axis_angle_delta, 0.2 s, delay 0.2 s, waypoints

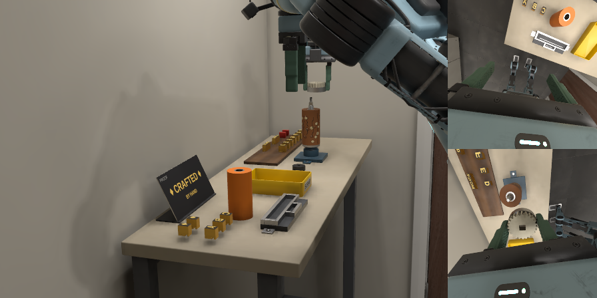R 445 -550 236, 0 -1 -100, -100 0 0, 55. L 423 89 324, 0 0 -100, 0 -100 0, 110. Base. Camera 286 1145 443, 25 -94 -23, -97 -25 -4

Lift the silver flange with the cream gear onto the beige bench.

right position: -4.1 7.7 -3.5; rotation: 0.02 0.02 -1.00 11.0; gripper: 4.4
left position: 0.0 0.0 0.0
base: 0.0 0.0 0.0
